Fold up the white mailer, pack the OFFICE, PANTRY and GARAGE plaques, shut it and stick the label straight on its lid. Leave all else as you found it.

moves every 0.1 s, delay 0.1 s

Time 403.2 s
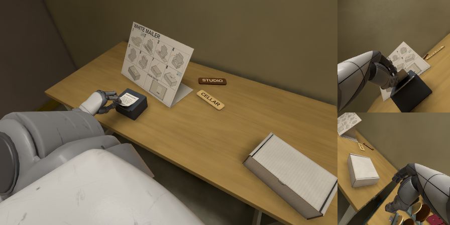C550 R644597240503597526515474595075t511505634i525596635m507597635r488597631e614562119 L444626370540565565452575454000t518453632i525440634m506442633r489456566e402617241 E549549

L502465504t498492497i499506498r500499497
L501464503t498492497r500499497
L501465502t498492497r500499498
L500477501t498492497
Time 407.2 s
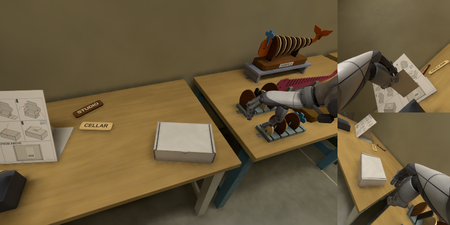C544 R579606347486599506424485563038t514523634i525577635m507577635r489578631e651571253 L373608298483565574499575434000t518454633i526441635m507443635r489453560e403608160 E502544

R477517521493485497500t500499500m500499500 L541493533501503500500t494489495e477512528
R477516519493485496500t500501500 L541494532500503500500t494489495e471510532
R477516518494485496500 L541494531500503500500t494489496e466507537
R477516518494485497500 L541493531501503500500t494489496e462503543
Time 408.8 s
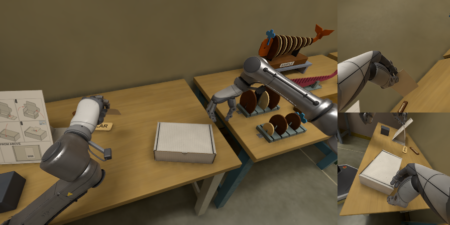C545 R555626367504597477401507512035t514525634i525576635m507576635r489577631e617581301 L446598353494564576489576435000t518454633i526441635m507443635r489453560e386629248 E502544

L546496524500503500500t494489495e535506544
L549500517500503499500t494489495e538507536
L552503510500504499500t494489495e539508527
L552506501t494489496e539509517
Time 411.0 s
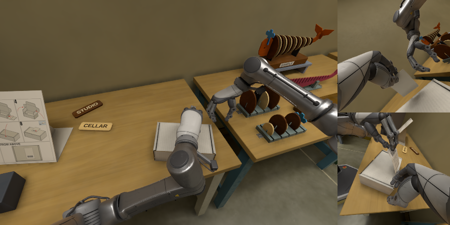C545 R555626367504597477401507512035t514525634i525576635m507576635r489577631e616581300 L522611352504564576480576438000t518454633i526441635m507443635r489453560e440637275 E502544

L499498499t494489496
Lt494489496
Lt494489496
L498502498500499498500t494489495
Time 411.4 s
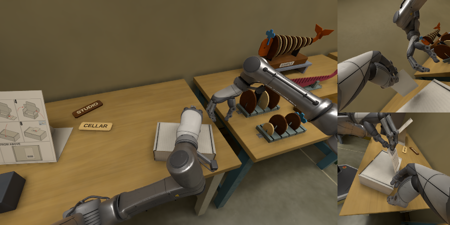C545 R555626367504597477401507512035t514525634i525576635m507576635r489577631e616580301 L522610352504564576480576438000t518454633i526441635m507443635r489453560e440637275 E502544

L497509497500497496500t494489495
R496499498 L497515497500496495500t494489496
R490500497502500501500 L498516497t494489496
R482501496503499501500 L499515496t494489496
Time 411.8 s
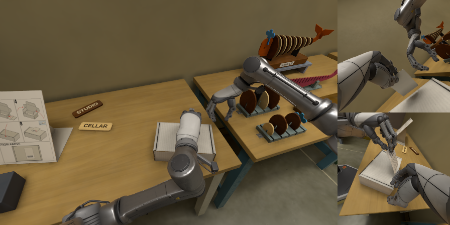C545 R554626367504597477401507512035t514525634i525576635m507576635r489577631e616581301 L521614351505564576486576437000t518454633i526441635m507443635r489453560e440639271 E502544

R474501494504499501500 L498516490t494489496
R468502494505499501500 L497517485t494489496e492504490
R466502493505498501500 L498519484t494488495e492504490
R466502493505498501500 L498519487t494488495e493504490
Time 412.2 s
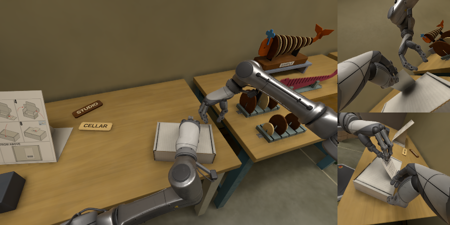C545 R545627365503598482401505511035t514525634i525576635m507576635r489577631e614583301 L521621348505564577486576437000t518455633i526441635m507443635r489453560e438641267 E502544

R467502494506499502500 L499516490t494488495e495503491
R467503493506499502500 L499513492t494488496e496502493
R467503493505498501500 L499509494t494489496m499505498e497501496
R471505494505498501500 L499505496t494488496
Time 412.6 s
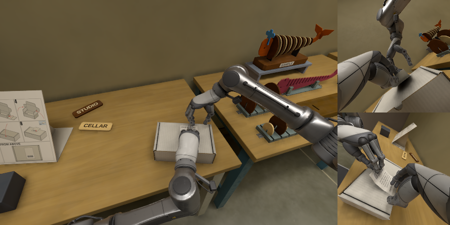C545 R531628364501600490400502509035t514525634i525576635m507576635r489577631e610587302 L521628343505564577487576437000t518454633i526441635m507443634r489453560e436642262 E502544

R481509496504499501500 L499502498t494488495m499506497
R492511497503500501500 Lt494488495
R498506498502500501500 Lt494488495
Lt494488495
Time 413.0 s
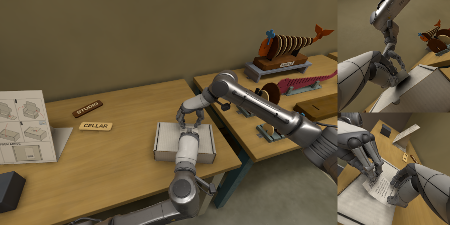C545 R523632362500600496400501507035t514525634i525576635m507576635r489577631e607591302 L521630343505564577486576437000t518454633i526441635m507443635r489453560e435643262 E502544

Lt494488495
R499499499 Lt494488495
R499500499 Lt494488495
R499501499500499500500 Lt494488495
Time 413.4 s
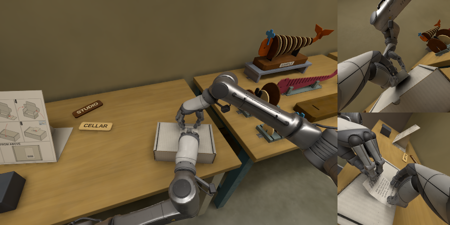C545 R522633362500600496400500507035t514525634i525576635m507576635r489577631e607592302 L521630343505564577486576437000t518454633i526441635m507443635r489453560e435643262 E502544

R500502500 L500499499500499500500t494488495
R500503500 Lt494488495
R499504499 Lt494488495
R499504499 Lt494488495
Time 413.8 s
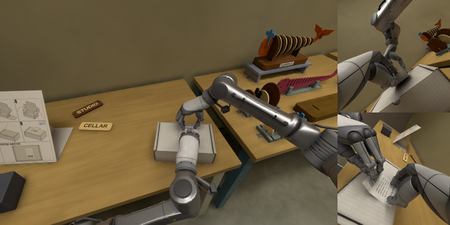C545 R522634363500600496400500506035t514525634i525576635m507576635r489577631e606592302 L521630343504564577487576437000t518454633i526441635m507443635r489453560e436643262 E502544

R500504499 Lt494488495
R500504499 Lt494488495
R501505498 Lt494488495
R501506499 Lt494488495
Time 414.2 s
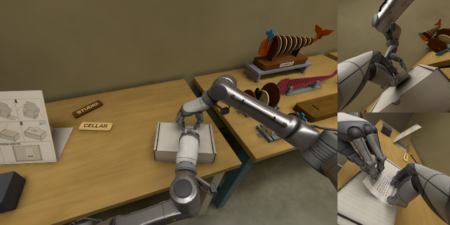C545 R522635363499600497400500506034t514525634i525576635m507575635r489577631e606593302 L521630343504564577487576437000t518454633i526441635m507443635r489453560e436643262 E502544

R501508499m499501501 Lt494488495
R501509499 Lt494488495
R502509499 Lt494488495
Lt494488495
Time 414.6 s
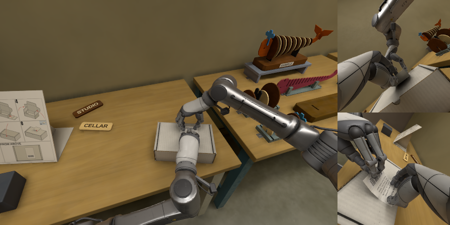C545 R523636363500600497400500506034t514526634i525576635m507576635r489577631e606593302 L521630343504564577487576437000t518454633i526441635m507443635r489453560e436643263 E502544

Lt494488495
Lt494488495
Rm500500502 Lt494488495
Lt499506501i499496500m500496500
Lt498509501
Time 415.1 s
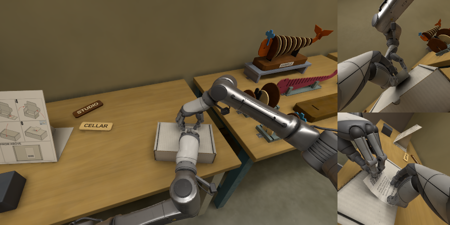C545 R523636363500600497400500506034t515526634i525576635m507576635r489577631e606593302 L521630343504564577487576437000t518454633i526441635m507443635r489453560e436643263 E502544

Rm499500502 Lt498511502m499496500
Rt500499501 Lt498510502i499496500m499496500
R501510499 Lt499504502i500496500m500496500
Lt500497501m501496500
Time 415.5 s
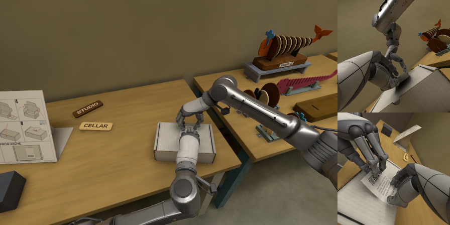C545 R523635363499600497400499506034t515526634i525576635m506576635r489577631e606593302 L521630343504564577487576437010t516464635i525437635m506438634r489453560e436643263 E502544

Rm500500502 Lt502491499i501497500m501496500
Lt503486497i500497500m500496500
Lt502490498i500497500m500496500
R502510499t500499500m500501502 Lt501497499i500497500m500496500
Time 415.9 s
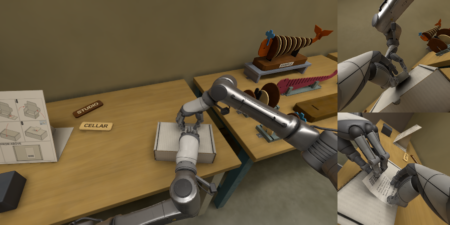C545 R523635364499600497400500506034t514526634i525576635m506575635r489577631e606593303 L521630343504564577487576437008t517457634i525433635m507433634r489453560e436643263 E502544

Rt500499500 Lt499507501i501497500m500496500
Rm500502502 Lt499507501i501497500m500495500
Lt499507500i500497499m500495500
Lt499507500i500497499m500495500
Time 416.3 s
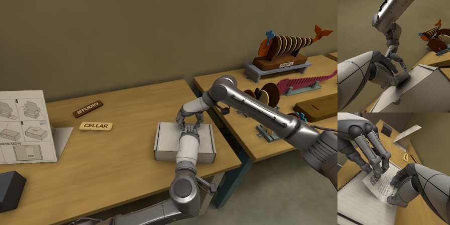C545 R523635364499600498400499506034t514525634i525576635m506575635r489577631e606593302 L521630343504564577487576437014t517458634i526429635m506427634r489453560e436643263 E502544

Li500496500m500494501
Rm501502502 L499500501t500499499i501494501m500495501
Lt502491498i501494501
Lt503487497i501495500
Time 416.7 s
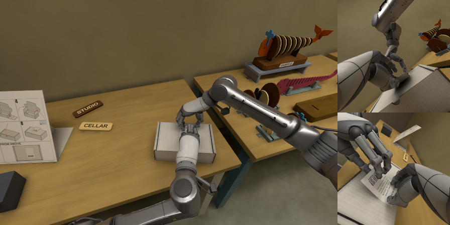C545 R523635363499600498400499506034t514526634i525576635m506576635r489577631e606593302 L521630344504564577487576437025t516463634i526424634m507420635r489453560e436643263 E502544

Lt502488497i501496500
hold
Rm500503502
L501499499
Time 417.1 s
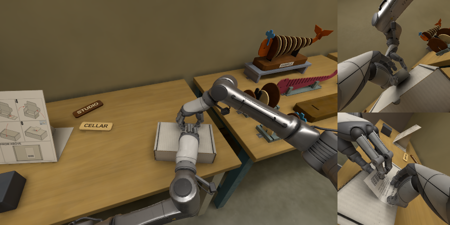C545 R523635363499600498400499506034t514525634i525576635m507575635r489577631e607593302 L521630344504564577487576437016t519451631i527418635m507419635r489453560e436643263 E502544

hold
L502499497
L502499496
L502499496
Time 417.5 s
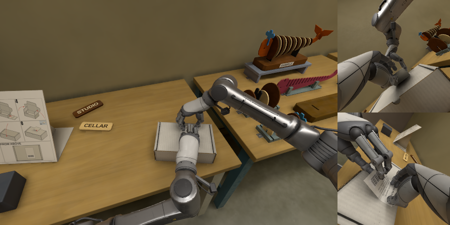C545 R523635363499600497400499506034t514525634i525576635m507575635r489577631e607593302 L521630343504564576487576437016t519451631i527418635m507419635r489453560e436643263 E502544

hold
Rm500504503 L501499497
hold
Rm499504503
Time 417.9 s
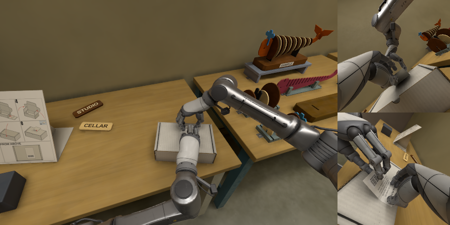C545 R523635363499600497400499506034t514525634i525576635m507575635r489577631e607593302 L521631343504564576487576437017t519451632i527418635m507419635r489453560e436643262 E502544

hold
hold
Rm499505503
L501499499i499500500m500499500
hold
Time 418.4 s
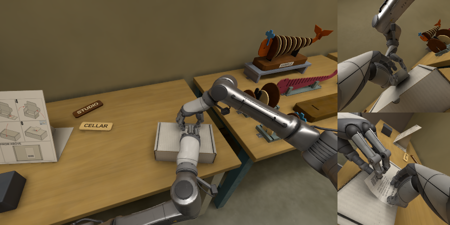C545 R523635363499600498400499506034t514525634i525576635m506575635r489577631e607593302 L522630342504564577487576437014t519448630i527418635m507419635r489453560e436643262 E502544

L500500500i498500501m500498500
Rm500505503
L500500499
Rm500506503
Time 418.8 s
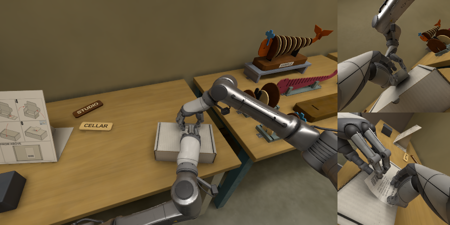C545 R523635364499600498400499506034t514525634i525576635m506575635r489577631e606593302 L522630342504564577487576437015t519448630i525417636m507417635r489453560e437643262 E502544

hold
L499500500
hold
hold
L499499499
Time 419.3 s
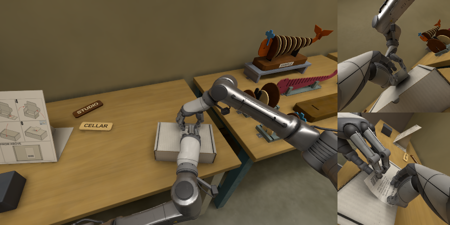C545 R523635364499600498400499506034t514525634i525576635m507576635r489577631e606593302 L522630342504564577487576437015t519448630i525418636m507417635r489453560e437643262 E502544

hold
Rm499506503 L499500498
L499500497
Rm499507503 L500500495
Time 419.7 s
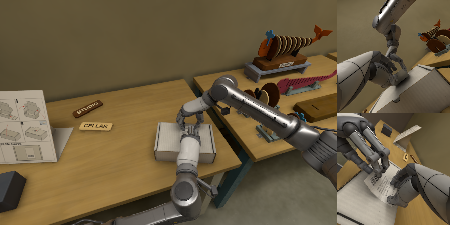C545 R523635364499600498400499506034t514525634i525576635m506576635r489577631e606593302 L522630341504564577487576437015t519448630i525418636m507417635r489453560e437643261 E502544

L500500494
L499500492
L498500491
L499500493
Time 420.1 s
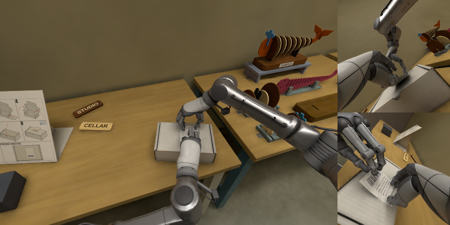C545 R523635364499600498400499506034t514526634i525576635m506576635r489577631e606593302 L521630338504564577487576437015t519448630i525418636m507417635r489453560e436644260 E502544

hold
hold
Rm500507503
hold
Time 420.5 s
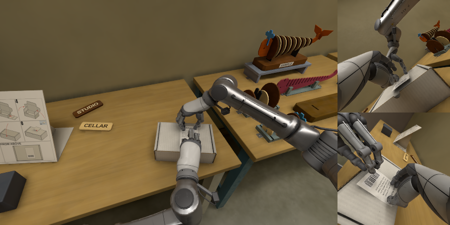C545 R523635364499600498400499506034t514526634i525576635m506576635r489577631e606593302 L521630337504564577487576437015t519448630i525418636m507417635r489453560e436644258 E502544

hold
L499499489
Rm500507504 L498500477498499499500e500503487
L497505471493497498500e505506479
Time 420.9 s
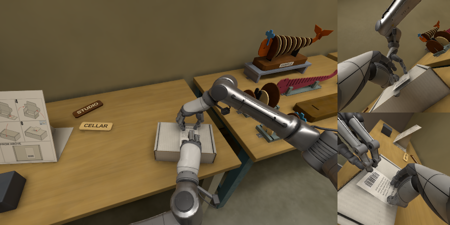C545 R523635363499600497400499506034t514526634i525576635m506576635r489577631e606593302 L521630334504564576487576436015t519448630i525418636m507417635r489453560e436644257 E502544

L497513470487496497500e511507472
L498525478486496497500
Rm500508503 L499534487488497497500
L499533498493498498500
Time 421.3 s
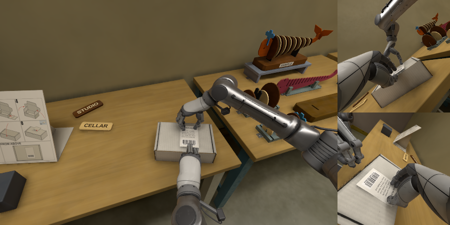C545 R523635364499600498400499506034t514526634i525576635m506576635r489577631e606593302 L520638323503576565494565424015t519448630i525418636m507417635r489453560e439647247 E502544

L499526505
L499515506
hold
hold
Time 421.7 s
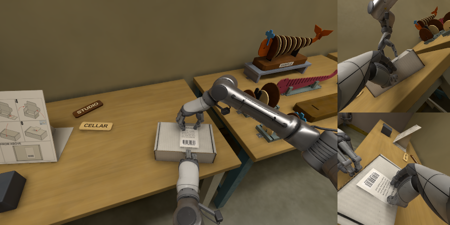C545 R523635364499600498400499506034t515526634i525576635m506576635r489577631e607593302 L520648324503578562495562422015t519448630i525418636m507417635r489453560e438647244 E502544

L500500500499500500500
Rm500508504 Lm500499500
hold
Rt500498501 Lm500498501
R500508497
R500506493
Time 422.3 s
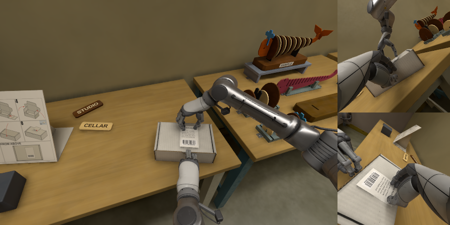C545 R523635364499600498400499506034t514526634i525576635m506576635r489577631e606593302 L520648324503579561495561421015t519448630i525418636m506417636r489453560e438647244 E502544

R499506484
R498507475499499499500t500498500 L499500500m500498500
R498507470
R499507469m502506502 Lm500497499
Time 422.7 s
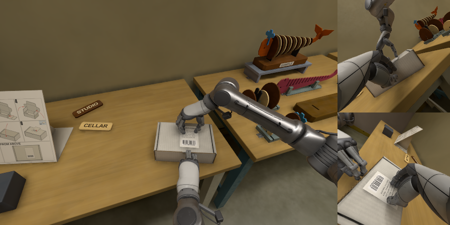C545 R522635357499600499400499506037t514524635i525576635m506578637r489577631e609594299 L520647323503579561495562421015t519448630i525418636m506418636r489453560e438647243 E502544

R499508470t500500499
R498508472t500501499m502503501 Lm500496500
R498507478 Lm500495501
R499506483t500501500m502503502
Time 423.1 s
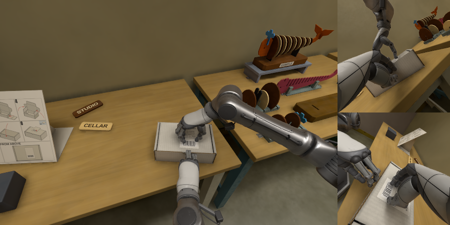C545 R522636346499600499400499506037t514524634i525576635m506578636r489577631e614597294 L520648323503579561495561421014t519448630i525418636m506418634r489453560e438647243 E502544

R498501490m501502501
R497496495t500505500i500497500m500499500 Lm501496501
R497495499t501509498i500495499m499496499
Rt500499500i500501500m499497499 Lm500501501
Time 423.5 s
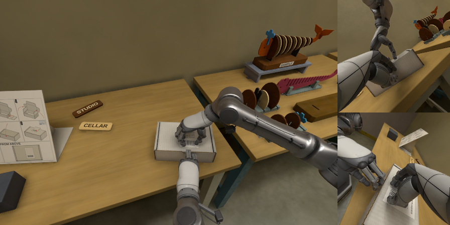C545 R522635343499600497400500505033t515527634i525574635m507578636r489577631e615597292 L520648324503579561495561421016t519448630i525418636m507414635r489453560e438647243 E502544

Rm500499500 Lm499504501
Rt499495501 Lm499505500
Lm500502499
hold
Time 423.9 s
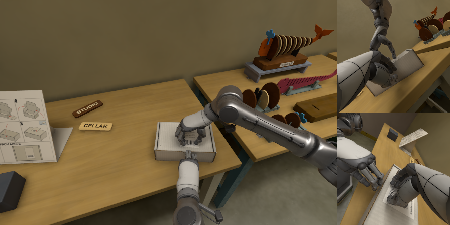C545 R521635343500600497400500505034t514526634i525576635m507576635r489577631e615596293 L520647323503579561495561421014t519448630i525418636m506418636r489453560e438647243 E502544

R506498501497502498500 Lm500499500
R517494505492505496500 Lm500499500
R520493518492505495500
R513496535495503497500
